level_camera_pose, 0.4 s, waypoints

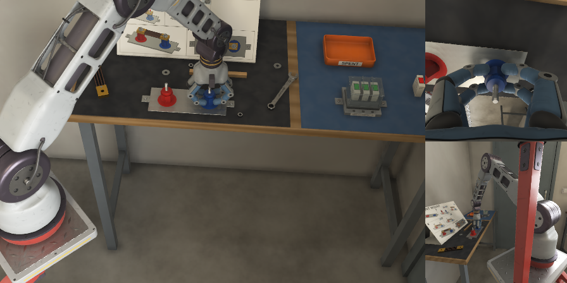R 27 1228 1121, 0 100 0, 100 0 7, 17, tips 19 -17 129, 18 16 130, -18 16 129, -18 -17 130. Base. Camera 2095, 2 78 62, 100 -3 0
R507807530500600500600500507017t500500500i500500500m500500500r500500500 B500500500

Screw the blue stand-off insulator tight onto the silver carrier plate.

R507807530500600500568500426002t500506497i500490494m500491495r500512494
